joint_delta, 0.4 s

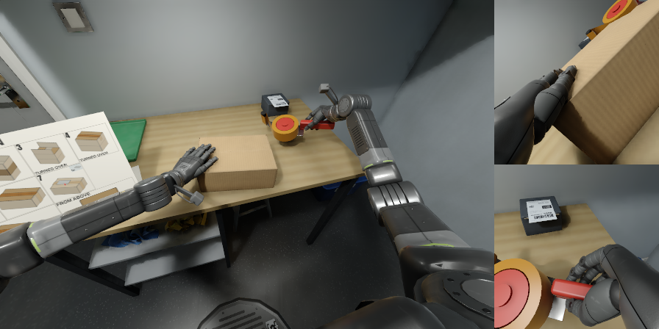R joints 48 41 -8 67 43 -67 39, 645 -468 107, 30 43 -85, 79 -61 -3, 14, tips 12 31 124, 25 60 125, 4 61 125, -12 55 119, -28 57 109. L joints 68 32 -88 100 13 -36 64, 548 -12 47, 36 -27 -89, -72 53 -45, 29, tips 55 -104 74, 27 -143 97, 5 -153 102, -17 -144 99, -40 -123 85. Torso joints 279. Base. Head -17 43. Camera 95 -26 550, 66 -22 -72, -30 -95 1

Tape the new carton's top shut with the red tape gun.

R421565551577582589344486t507537482i495481492m500490496r500500500l500500500 L506494486490523494491498t499501502i500502502m500505505r500503502l500500500 B500500500 E500500
